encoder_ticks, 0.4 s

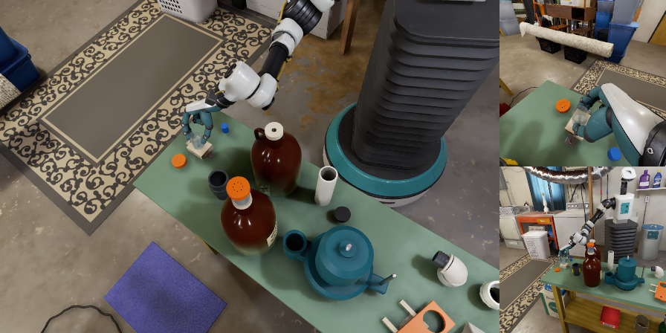R joints 14 45 78 0 -70 115, 477 -657 65, 52 -14 -84, -26 -97 1, 29, tips 15 23 124, 24 67 125, 6 68 125, -10 40 65, -21 39 59. Torso joints 293. Base. Camera 923 -320 817, -44 -19 -88, -21 97 -11
2211,2555,2939,2044,1246,3360,29,15,23,124,24,67,125,6,68,125,-10,40,65,-21,39,59,293,0,0,2048

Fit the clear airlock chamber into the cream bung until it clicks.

2210,2603,2996,2099,1201,3342,14,17,45,118,22,55,122,5,59,122,-10,40,61,-20,39,54,293,0,0,2048
